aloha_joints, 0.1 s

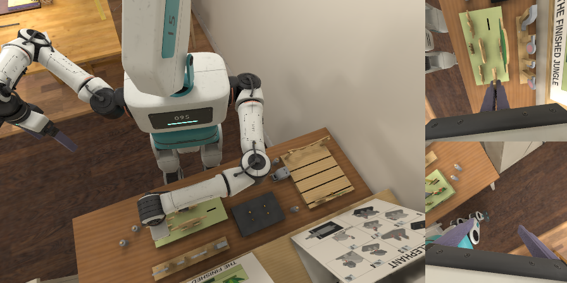R joints 70 138 -37 132 -51 107 -144, 130 -440 320, 0 0 -100, -48 -88 0, 128. L joints 95 -6 -89 74 -86 87 2, 432 -125 168, 2 -8 -100, 98 21 0, 5. Torso joints 384. Base. Camera 543 21 1008, -44 9 -90, 16 99 3
[1.652, -0.107, -1.547, 1.285, -1.500, 1.524, 0.035, 0.04, 1.223, 2.407, -0.641, 2.297, -0.894, 1.868, -2.522, 1.00, 0.384, 0.000, 0.000, 0.000]

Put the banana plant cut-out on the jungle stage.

[1.650, -0.107, -1.548, 1.285, -1.501, 1.522, 0.036, 0.00, 1.222, 2.406, -0.641, 2.297, -0.894, 1.868, -2.521, 1.00, 0.384, 0.000, 0.000, 0.000]
